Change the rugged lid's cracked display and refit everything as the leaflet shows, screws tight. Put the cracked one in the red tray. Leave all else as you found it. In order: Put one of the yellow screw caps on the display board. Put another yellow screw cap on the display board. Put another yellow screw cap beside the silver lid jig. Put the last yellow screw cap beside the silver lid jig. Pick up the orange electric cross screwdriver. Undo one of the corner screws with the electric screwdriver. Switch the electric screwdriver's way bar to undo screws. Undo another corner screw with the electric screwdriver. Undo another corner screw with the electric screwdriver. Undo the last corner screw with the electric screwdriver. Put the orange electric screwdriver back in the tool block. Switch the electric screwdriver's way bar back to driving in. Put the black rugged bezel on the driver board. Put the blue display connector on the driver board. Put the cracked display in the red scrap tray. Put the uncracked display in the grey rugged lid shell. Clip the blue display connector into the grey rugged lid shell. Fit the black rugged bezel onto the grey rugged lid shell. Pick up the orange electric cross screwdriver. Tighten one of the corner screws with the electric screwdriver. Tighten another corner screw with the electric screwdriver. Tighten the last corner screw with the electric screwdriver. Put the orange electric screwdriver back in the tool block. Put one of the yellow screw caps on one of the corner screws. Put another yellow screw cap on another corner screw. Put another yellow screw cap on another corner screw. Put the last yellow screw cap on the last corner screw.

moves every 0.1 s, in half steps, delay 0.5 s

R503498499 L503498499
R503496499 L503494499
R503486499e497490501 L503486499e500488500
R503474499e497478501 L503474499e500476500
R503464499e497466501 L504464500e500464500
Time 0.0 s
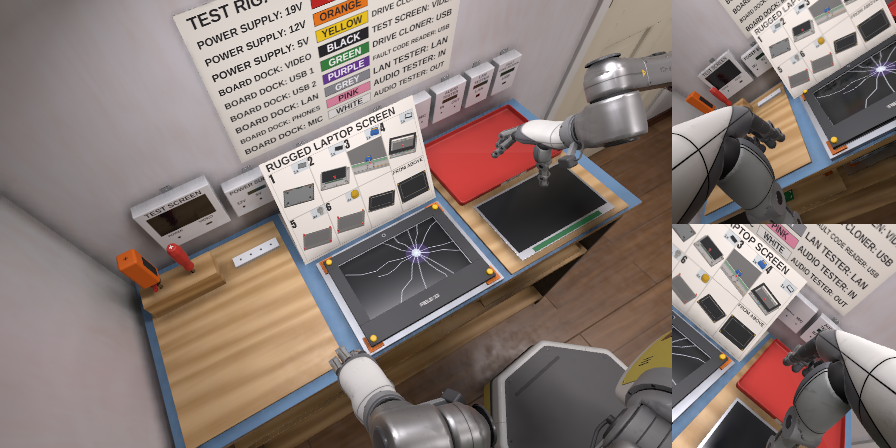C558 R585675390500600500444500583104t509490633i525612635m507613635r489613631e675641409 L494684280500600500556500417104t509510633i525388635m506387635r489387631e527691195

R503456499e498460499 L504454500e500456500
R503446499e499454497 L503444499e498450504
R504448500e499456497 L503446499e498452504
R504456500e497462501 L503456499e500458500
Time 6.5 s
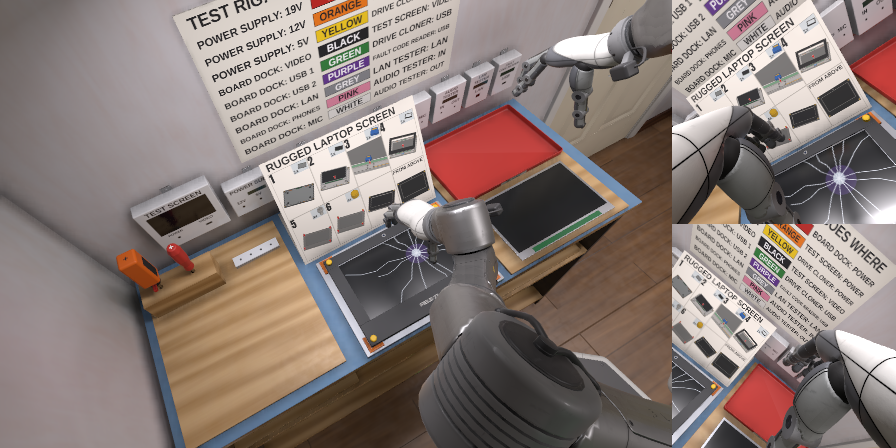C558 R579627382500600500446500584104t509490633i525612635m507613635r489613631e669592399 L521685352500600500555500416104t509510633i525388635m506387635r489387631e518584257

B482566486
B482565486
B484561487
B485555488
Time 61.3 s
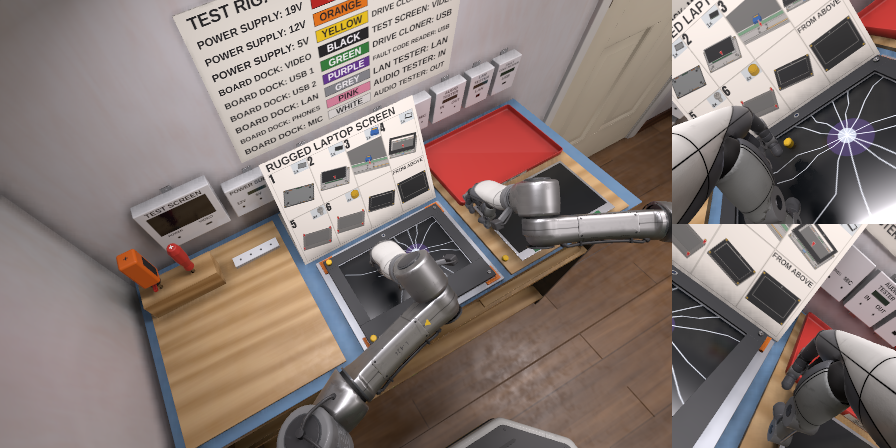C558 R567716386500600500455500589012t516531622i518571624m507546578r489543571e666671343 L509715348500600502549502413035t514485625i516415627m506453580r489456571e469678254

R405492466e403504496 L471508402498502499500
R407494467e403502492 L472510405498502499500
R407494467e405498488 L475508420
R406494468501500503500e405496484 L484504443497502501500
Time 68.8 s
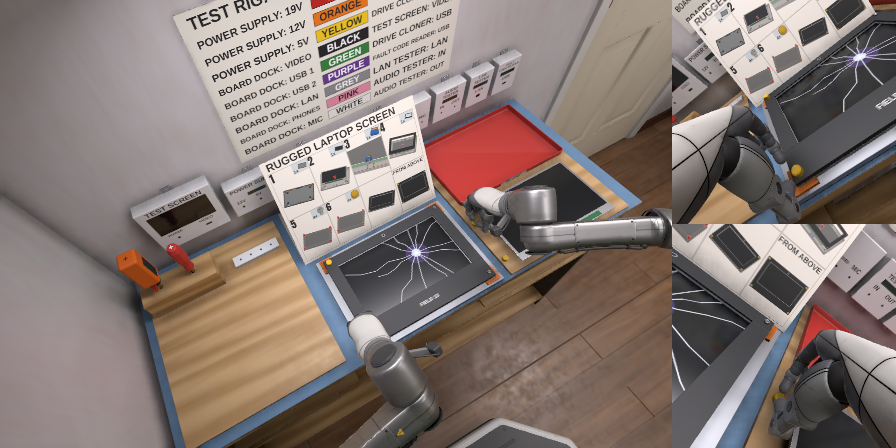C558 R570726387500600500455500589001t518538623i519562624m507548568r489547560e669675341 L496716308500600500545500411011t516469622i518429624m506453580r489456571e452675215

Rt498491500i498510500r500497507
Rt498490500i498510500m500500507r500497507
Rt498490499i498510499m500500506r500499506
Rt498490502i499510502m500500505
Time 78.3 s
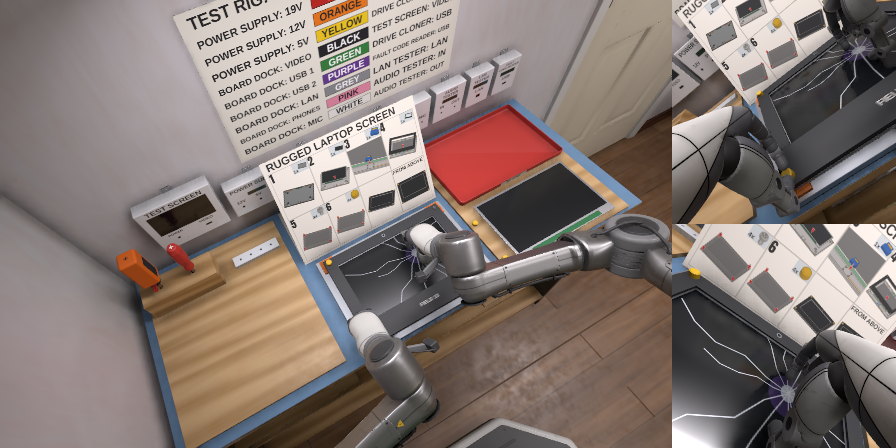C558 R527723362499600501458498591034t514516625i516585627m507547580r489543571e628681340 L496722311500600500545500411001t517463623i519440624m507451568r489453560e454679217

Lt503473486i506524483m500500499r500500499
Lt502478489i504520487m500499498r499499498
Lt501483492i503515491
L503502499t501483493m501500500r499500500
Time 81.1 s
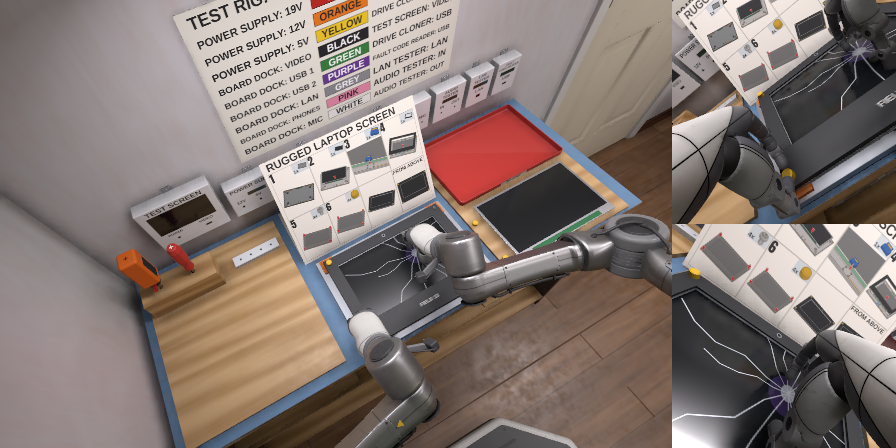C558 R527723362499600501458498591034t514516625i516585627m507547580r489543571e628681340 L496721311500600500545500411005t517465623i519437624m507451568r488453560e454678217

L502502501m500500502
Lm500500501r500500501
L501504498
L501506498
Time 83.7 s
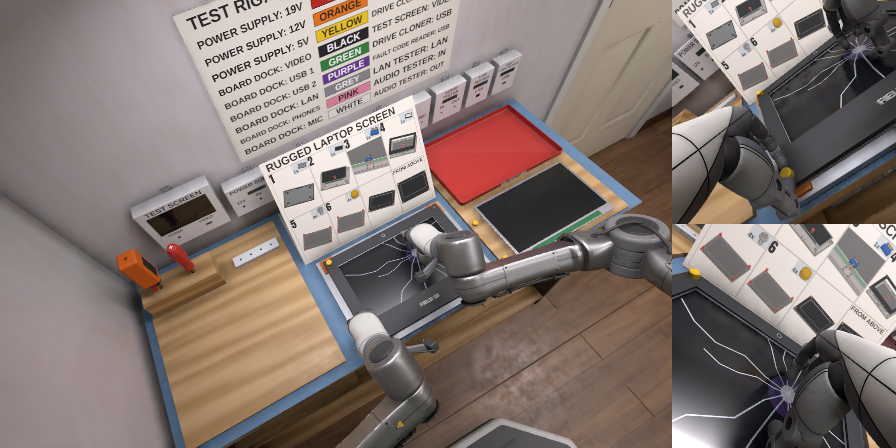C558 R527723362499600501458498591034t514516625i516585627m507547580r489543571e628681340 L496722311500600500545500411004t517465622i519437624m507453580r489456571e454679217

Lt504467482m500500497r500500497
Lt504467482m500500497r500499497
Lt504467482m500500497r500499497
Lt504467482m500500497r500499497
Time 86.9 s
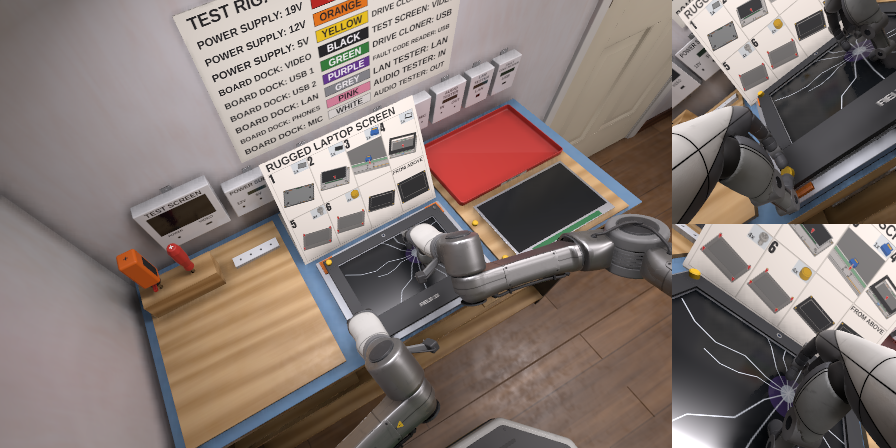C558 R527723361499600501458498591034t514516626i516585627m507547580r489543571e628681340 L496721311500600500545500411001t518462622i519438623m507452568r489453560e454678217

Rt499495502 L503498499t503467482
L503496499t503467482
Lt503467482
Lt503467481
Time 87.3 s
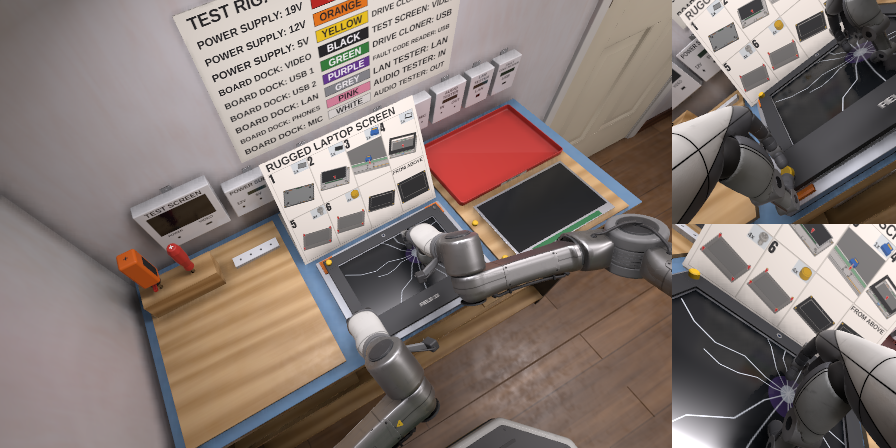C558 R527723362499600501458498591035t514516625i516585627m507547580r489543571e628681340 L496720311500600500545500411000t518461622i519438623m507452568r489453560e454678217

Lt503467481
Lt503467481
Lt503467481
L496496498t502471485i506527482
L486488493t501476488i504522486m500499499e491480491
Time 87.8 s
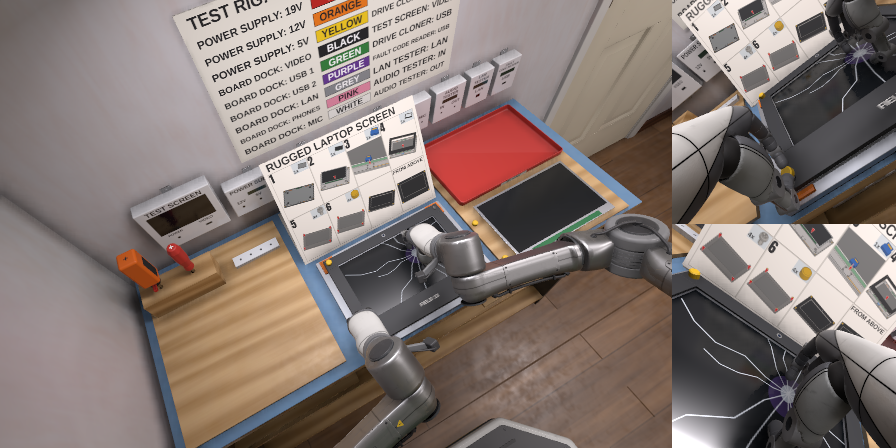C558 R527723362499600501458498591035t514516625i516585627m507547580r489543571e628681340 L496720311500600500545500411000t518461622i519438623m507452568r489453560e454678217

L466490483t501480491i504519489e485472472
L443500471t500482492i503517490e481468448
Rt499496501 L443522471t500484493i502515492
L464546482t500485494i503514493
L487554494t500486494i503513493
L498542499t500487494
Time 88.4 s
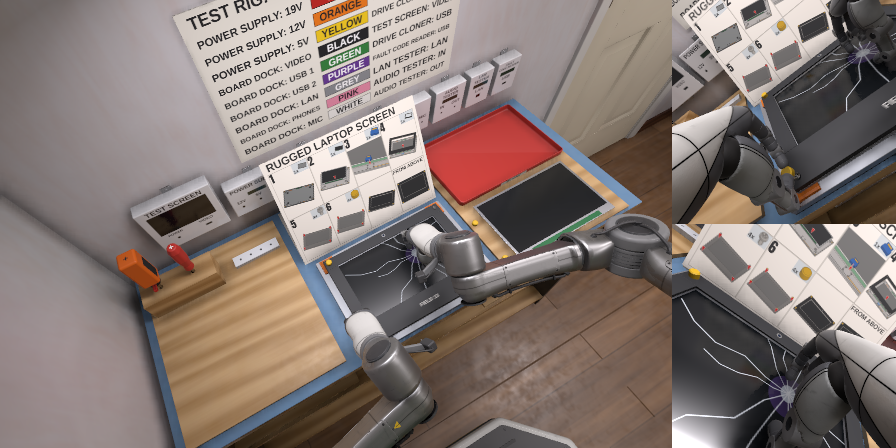C558 R527723362499600501458498591035t514516625i516585627m507547580r489543571e628681340 L493719309500600500545500411001t518461622i520438624m507451567r489453560e452675214

L503522499t499488495i501512494
Rt499496503 L503508499t500488495
Lt500488495i501511494
Lt500488495
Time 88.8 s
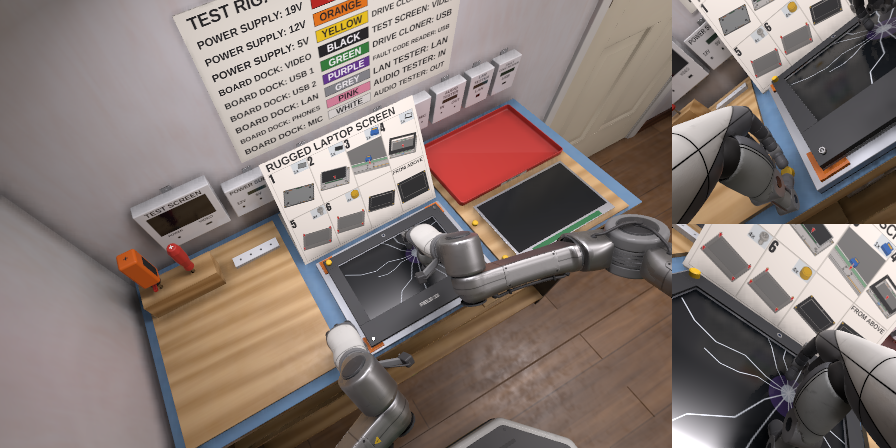C558 R527723361499600501458498591035t514516624i516585626m507547580r489543571e628681340 L484727305501600500545500411001t518461623i520438624m507451567r489453560e451675205

Lt500488495
Lt500494498i501506498
Lt500500501i500501500
Lt500501500i500499500
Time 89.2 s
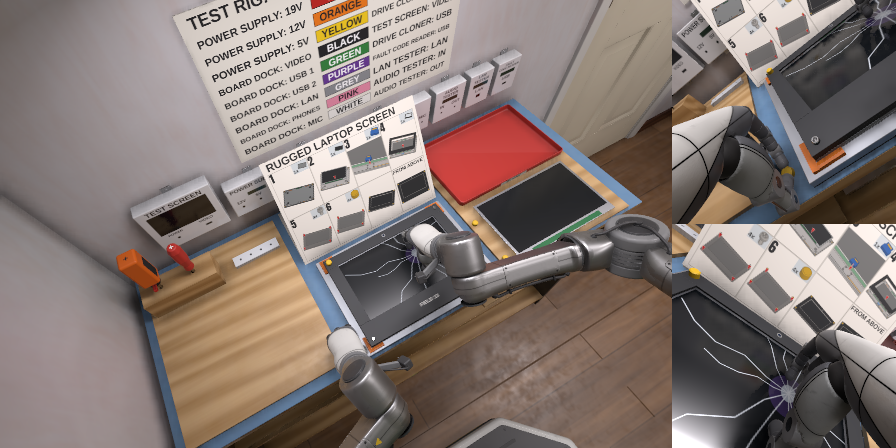C558 R527723361499600502458498591034t514516625i516585627m507547580r489543571e628681340 L484729305500600500545500411001t518462622i519438623m507451567r489453560e452677205

hold
Lt500501500i500499500
Lt500501500i500499500
Lt499505500i499495500m500500501
Lt499507500i499493500m500501505r500502505
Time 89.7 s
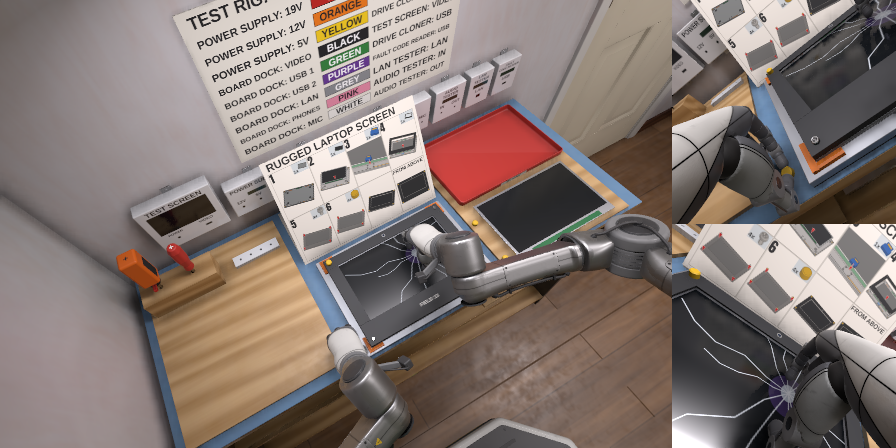C558 R527723361499600501458498591034t514516625i516585627m507547580r489543571e628681340 L484729305500600500545500411003t517463623i519437624m507451567r489453560e452677205

L502500501m500502508
Lt500502500i500498500m500502508r500501506
Lm500501507r500501506
Lt500499500i500501500
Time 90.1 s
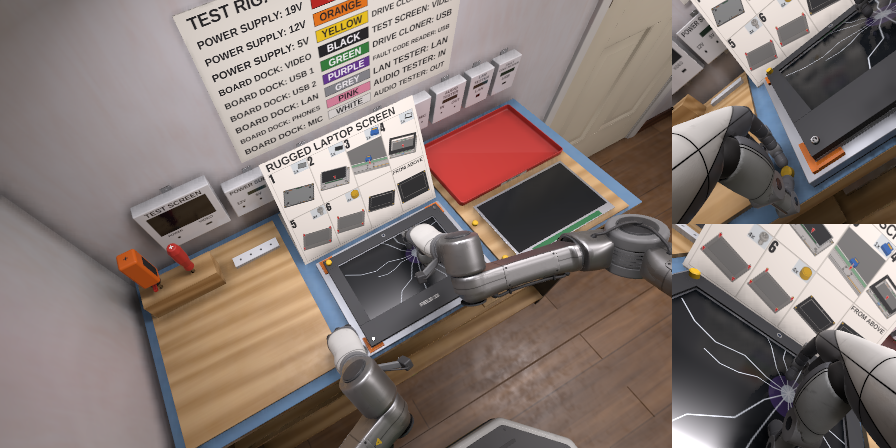C558 R527723361499600501458498591034t514516625i516585627m507547580r489543571e628681340 L484730305500600500545500411006t517465622i519434624m507451567r489453560e452677205

Lm499500503r500501503
Lr500501502
L500490500m500500501
L500476500
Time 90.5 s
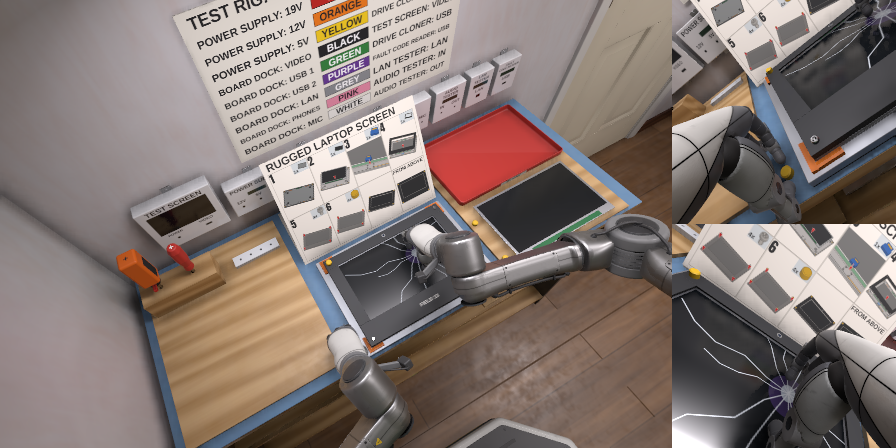C558 R527723361499600501458498591034t514516625i516585627m507547580r489543571e628681340 L484730305500600500545500411012t516470622i518429624m507453577r489455568e452677205

L501456503
L500432509e486460520
L495434533e488460541
L486458567
Rt499495503 L481482591
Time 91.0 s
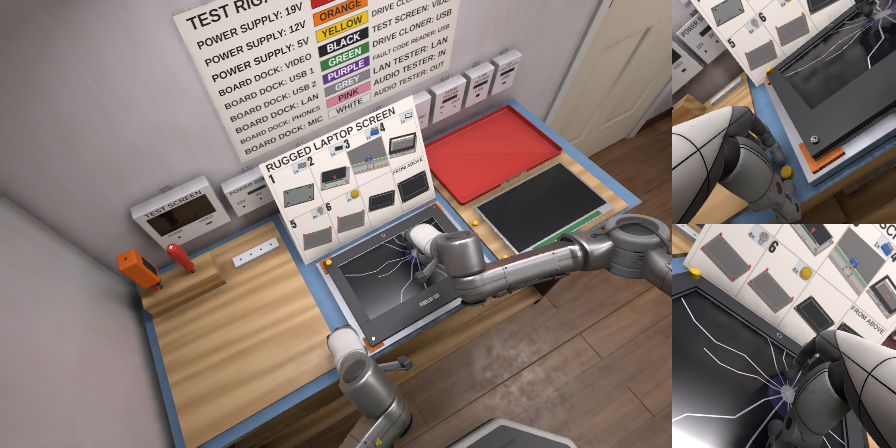C558 R527723361499600501458498591034t514516625i516585627m507547580r489543571e628681340 L484728305500600500545500411011t516469622i518429624m507453580r489457571e451676205

L478492601
L478496601
L478498601
L481500600
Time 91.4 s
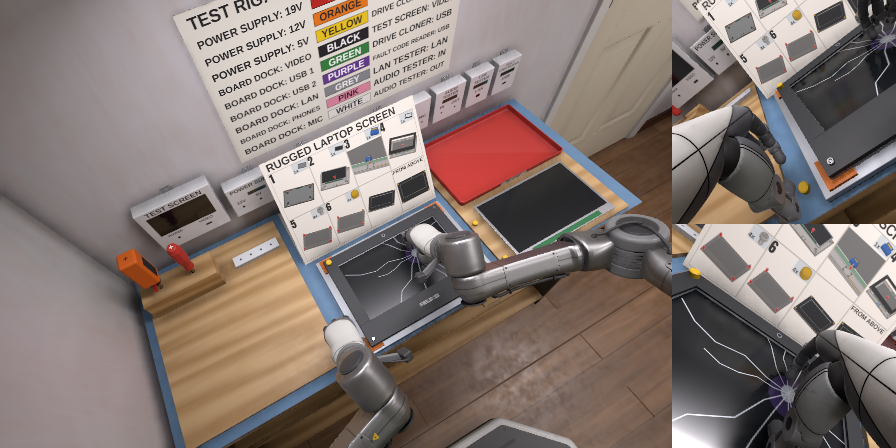C558 R527723361499600501458498591034t514516625i516585627m507547580r489543571e628681340 L483717310500600500545500411011t516469622i518430624m507453580r489457571e449669212

L478500601e529494584
L479500599
L479500599
Rt499496502 L485512580
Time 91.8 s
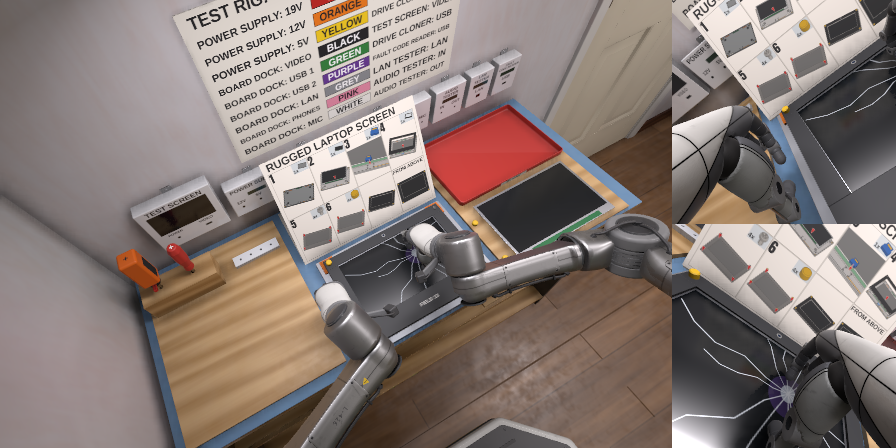C558 R527723362499600501458498591035t514516626i516585627m507547580r489543571e628681340 L478715331501600499545499411011t516469622i518430624m507453580r489457571e453670229

L491530545
L495538515
L496532503
Rt499496502 L498518499
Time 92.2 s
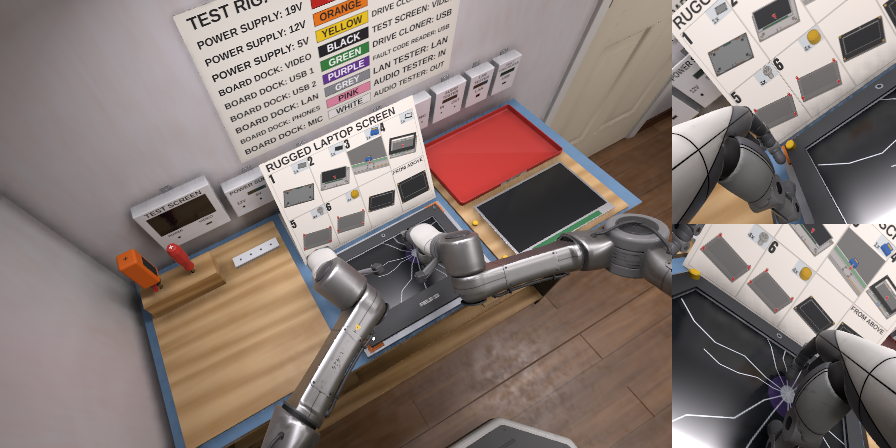C558 R527723362499600501458498591034t514516626i516585627m507547580r489543571e628681340 L474715352501600499545499411011t516469622i518430624m507453580r489457571e460669246

L500508500
hold
Rt499496501
hold
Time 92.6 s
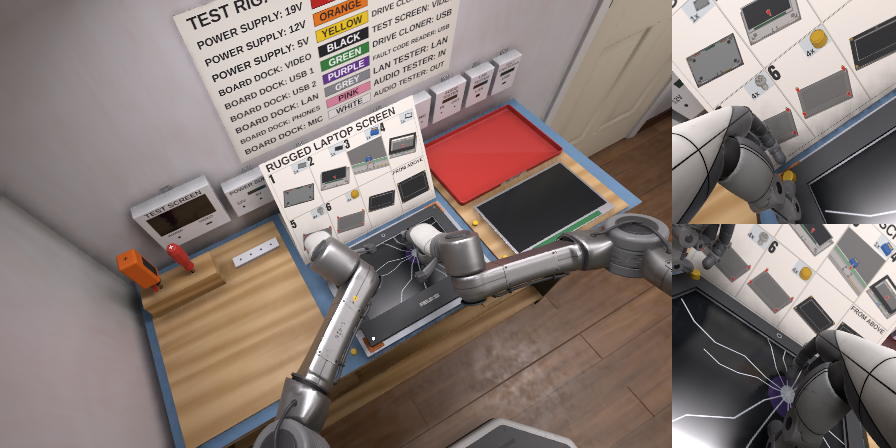C558 R527723362499600501458498591034t514516626i516585627m507547580r489543571e628681340 L471721361501600500545499411011t516469622i518430624m507453580r489457571e464671251

hold
R504516497 L501498498
L499498497
hold
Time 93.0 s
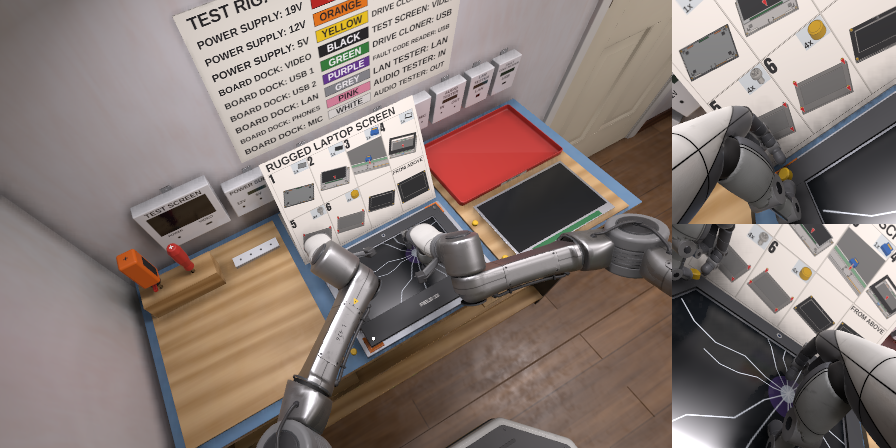C558 R527723361499600501458498591034t514516625i516585627m507547580r489543571e628681340 L471723361500600500545500411011t516469622i518430624m507453580r489457571e464672251

L501498498
Rt499496503
hold
hold
Lt500498500i500502500
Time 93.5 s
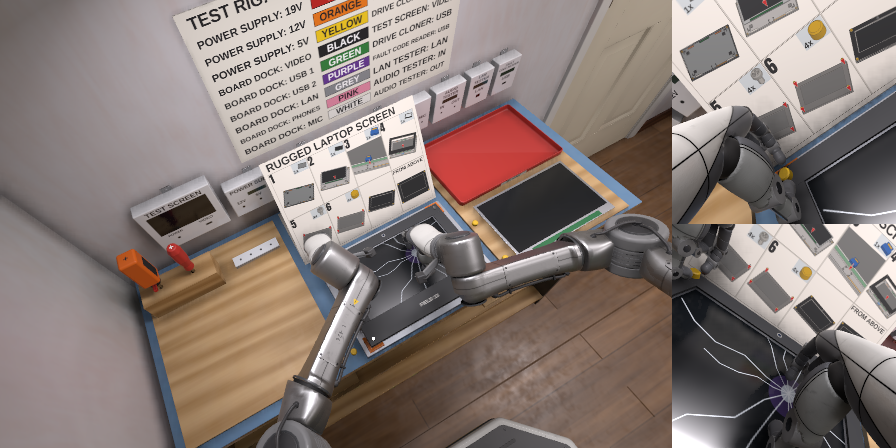C558 R527723361499600501458498591035t514516625i516585627m507547580r489543571e628681340 L471722361500600500545500411011t516469622i518430624m507453580r489457571e464672250

Lt501495500i500505500
Lt501495500i501505500
Lt501495500i501506500
Lt501495500i501506500
Lt500500499i500506500
Lt501488495i502512493m500500499r500500498
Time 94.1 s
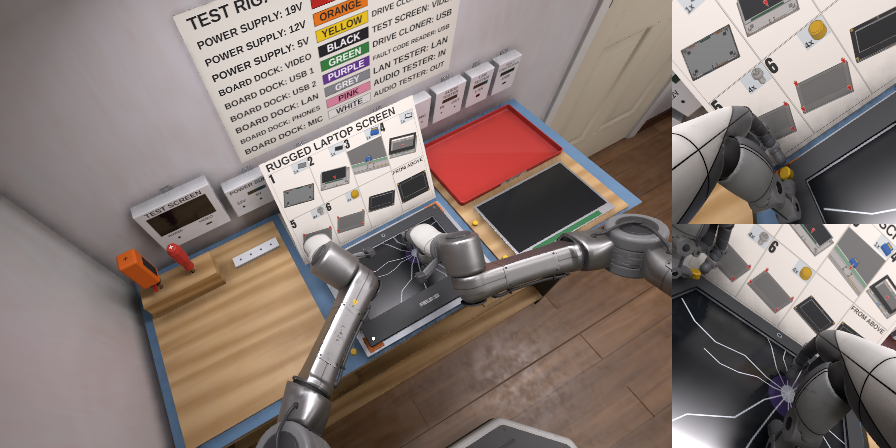C558 R527723361499600501458498591034t514516625i516585627m507547580r489543571e628681340 L471722361500600500545500411008t517467622i518432624m507453580r489457571e464672250

Lt503475488i505523484m500500497r500500497
Lt504466482i507530476m500500496r500500497
Lt504466483i507529479r500500497
Lt504466482i507529478m500500497r500500497
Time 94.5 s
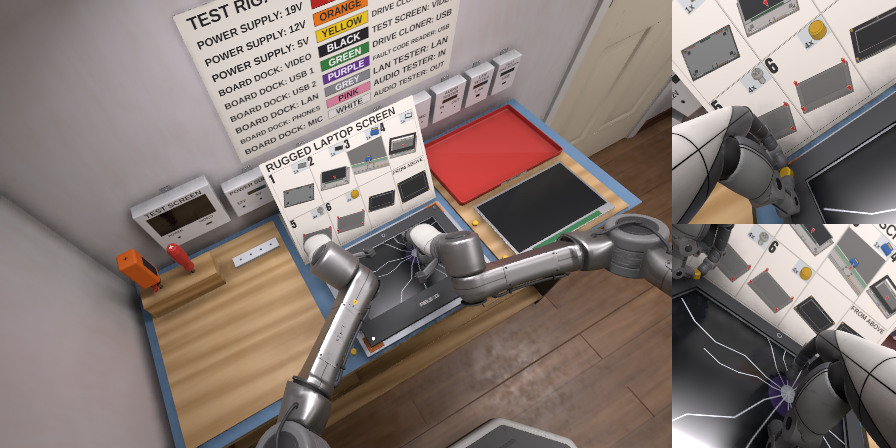C558 R527723361499600501458498591034t514516625i516585627m507547580r489543571e628681340 L471722361500600500545500411002t517464622i519437625m507453580r489457571e464672250

Lt504469485i506527481m500500497r500500497
Lt504467482i507530478m500500497r500500497
Lt504467482m500500497r500499497
Lt504467481i507530477m500500497r500499497
Lt504467482m500500497
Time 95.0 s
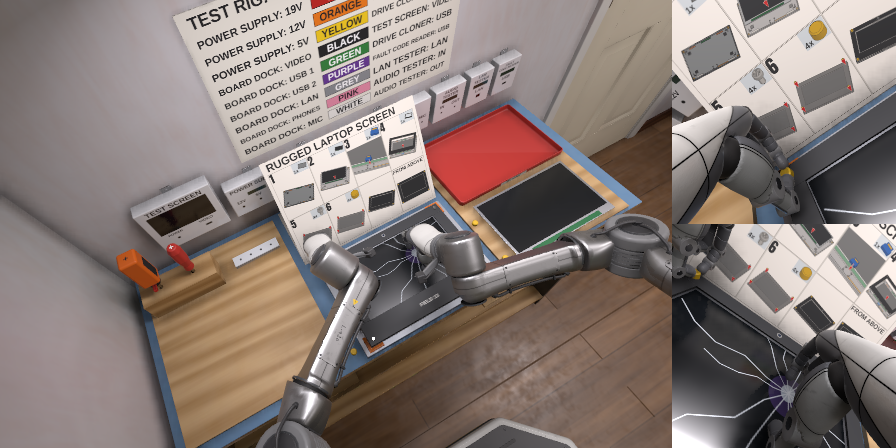C558 R527723361499600501458498591034t514516625i516585627m507547580r489543571e628681340 L471722361500600500545500411000t518462622i519438624m507453576r489457567e464672250

Lt504467482m500499497r500499498
Lt504467482
Lt504467482m500499498r500499499
Lt504467482m500499499r500498499
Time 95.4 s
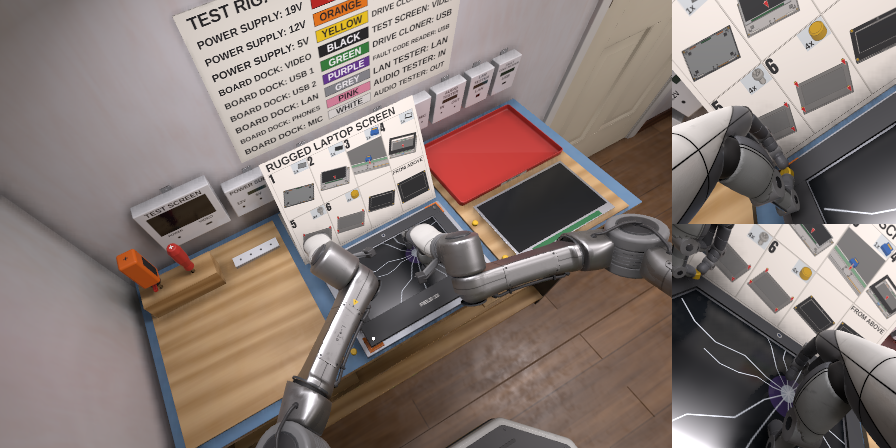C558 R527723361499600501458498591034t514516625i516585627m507547580r489543571e628681340 L471722361500600500545500411000t518462622i519438624m507453572r489456563e464672250

Lt504467482
L502500501t504467482
L502498501t504467482
L502496501t504469483i507528479
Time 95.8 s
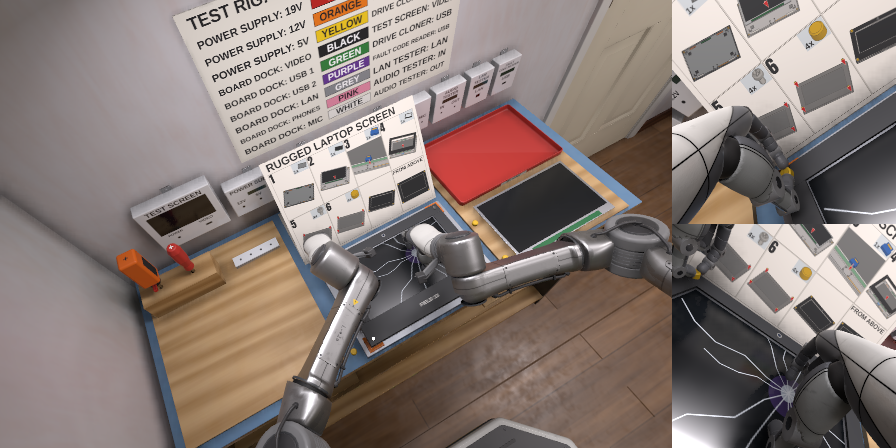C558 R527723361499600501458498591034t514516625i516585627m507547580r489543571e628681340 L471722361500600500545500411001t518462622i519438624m507452568r489453560e464672250

Lt503472486i506526482
L500494500t502477489i504521486m500499498r499500499
Lt502481492i504518490
L502494501t502477490i504521487m500500499
Lt503474487i505523484m500501501
Lt503471484i506526481r501500501
Lt504468482i507528479
Lt504466481i507530477m500500501
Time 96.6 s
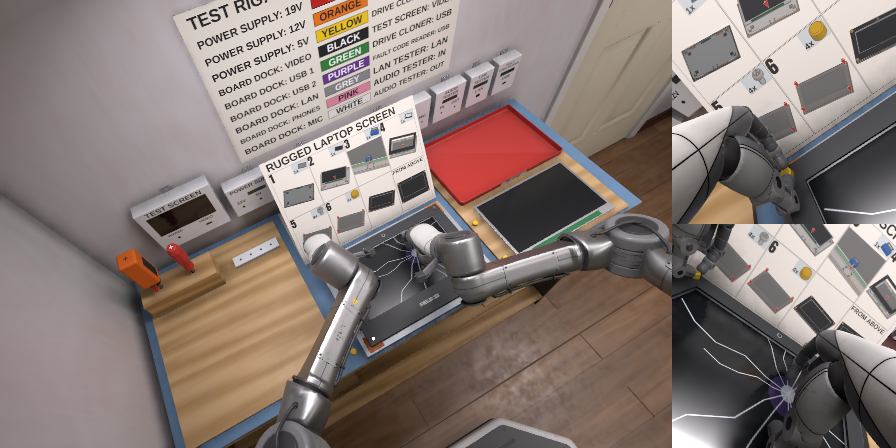C558 R527723362499600501458498591035t514516625i516585627m507547580r489543571e628681340 L471722361500600500545500411001t518462622i520438624m507451566r489453560e464672250

Lt504466480
L502494501t504467480
Lt504467481
L501496498t503469482i506528479
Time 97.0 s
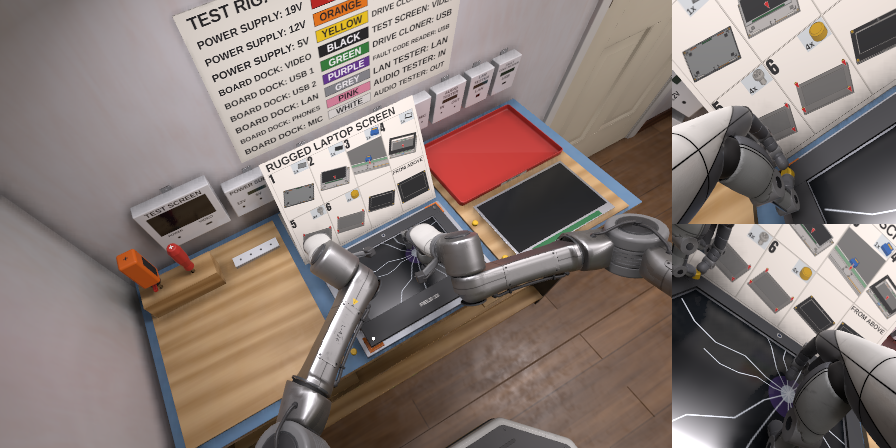C558 R527723362499600501458498591035t514516625i516585627m507547580r489543571e628681340 L471722361500600500545500411001t518462623i519438624m507452567r489453560e464672250

Lt503472485i506526482
L500498500t502477488i504521486m500499498r499500499
Lt501482492i503516490
Lt501484493i503514492m500500499
Lt501484493m500500501
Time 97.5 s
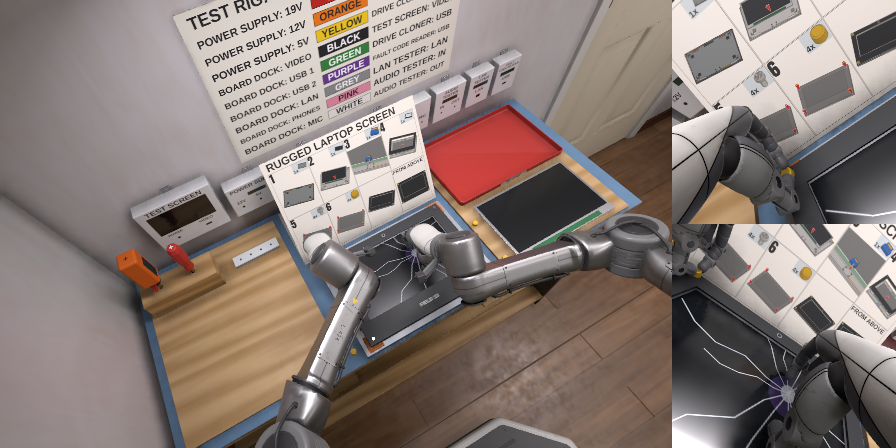C558 R527723361499600501458498591034t514516625i516585627m507547580r489543571e628681340 L471721361500600500545500411001t518462623i519438624m507451568r489453560e463671250

L501498498t501484493
Lt501484493m500500501r500500501
Lt501484493
L502498501t502484493
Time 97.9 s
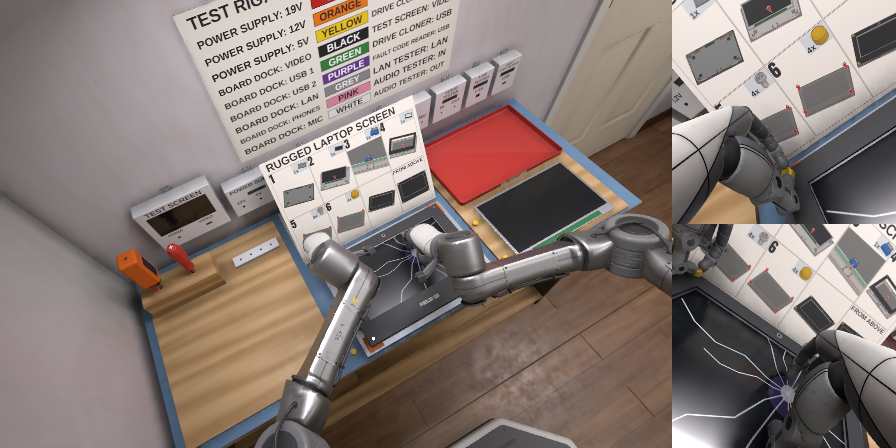C558 R527723361499600501458498591034t514516625i516585627m507547580r489543571e628681340 L471720361500600500545500411001t518462623i521438624m507451566r488453559e463671250

Lt502484493
Lt502484493
Lt502484493
hold
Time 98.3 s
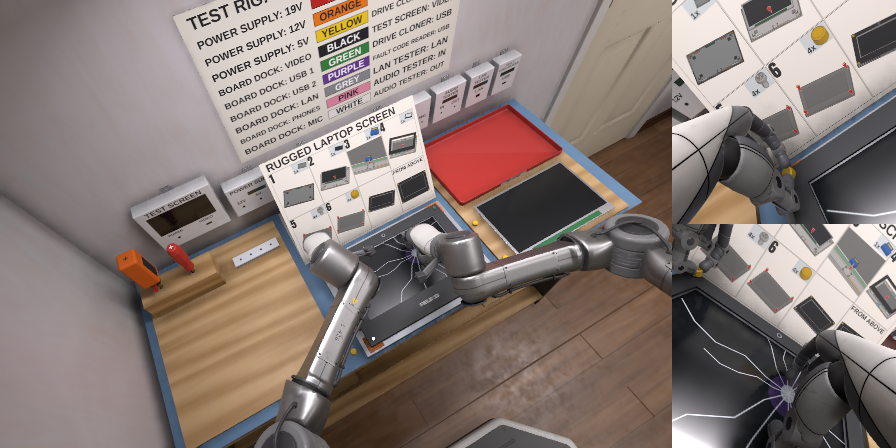C558 R527723361499600501458498591034t514516625i516585627m507547580r489543571e628681340 L471720361500600500545500411001t518462623i522438624m507451567r488453560e463671250

L499498497t502486494i499513493
L493492492t502488495i499510494
Rt499496502 L483486480t502490496i500508496
L463492463t502491496i502507496e475486470
L448506452t502492497i501506497
L459532461
L480556481t501494498i500506498
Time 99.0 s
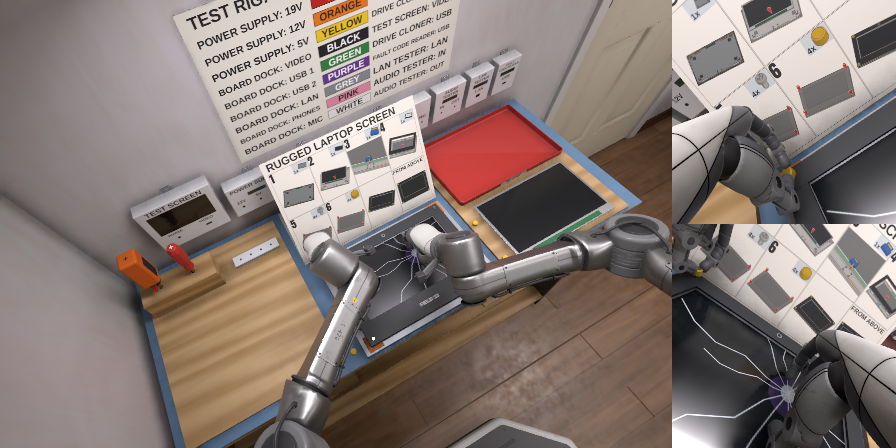C558 R527723361499600501458498591034t514516625i516585627m507547580r489543571e628681340 L471720361500600500545500411001t518462623i519438624m507451567r488453560e463671250

L496550496i501506497
L500534500t501495498i501505498
L502514501
L503504499
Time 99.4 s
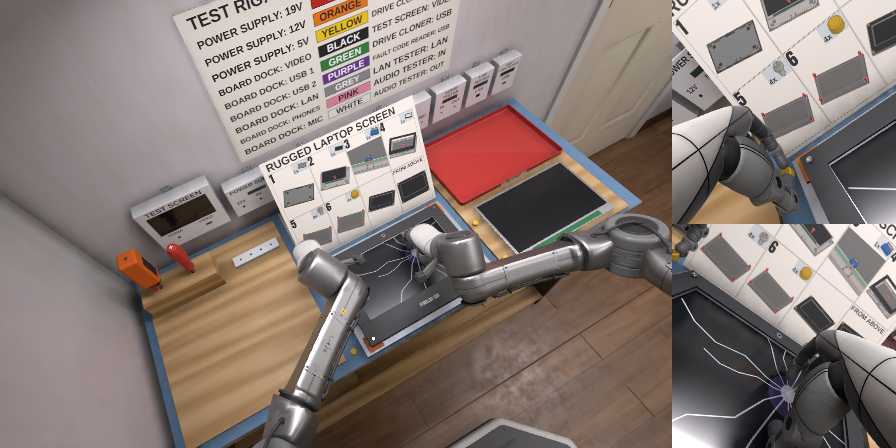C558 R527723361499600501458498591034t514516625i516585627m507547580r489543571e628681340 L462720353500600500545500411001t518461622i519437624m507451567r488453560e458670241

Li500504498
Lm500501501
R504516497t499494504i500502502 Lt501496499i501503499
R504508497t498489507i500506505 Lt500499500i500501500m500499500
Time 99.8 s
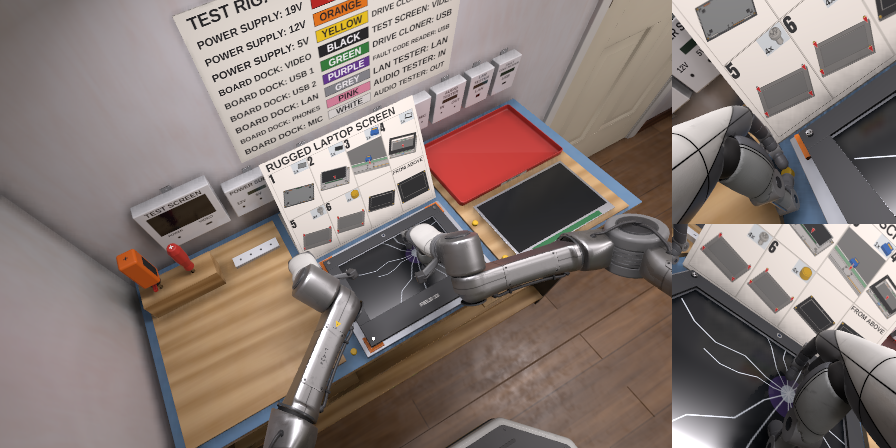C558 R527723361499600501458498591035t514516625i516585627m507547580r489543571e628681340 L461729352500600500545500411001t518462622i519438624m507451567r488453560e459674240

R504498497t497489508i500507507 Lt500501500i500499500m500499499
R504490497t498490505i500505505 L500502500
R506484496e502490505 Lt500501500i500498500
R504470497t500498499e500482509 Lt500502500
